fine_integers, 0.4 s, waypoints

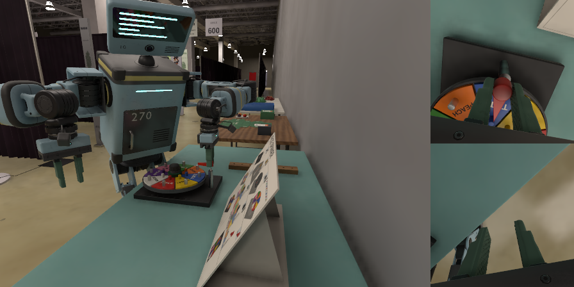R 420 -394 168, 0 0 -100, 13 -99 0, 32. L 461 61 124, 1 1 -100, 61 -79 0, 23. Base. Camera 1121 -467 433, -74 62 -27, 64 77 0
41956,-39356,16848,31340,2000,60,3245,46087,6058,12354,-29692,-10074,-135,2299,0,0,0

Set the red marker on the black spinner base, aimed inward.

41938,-39320,16870,31344,2000,63,3245,46367,5999,12320,-29730,-10070,-180,120,-1,-14,1
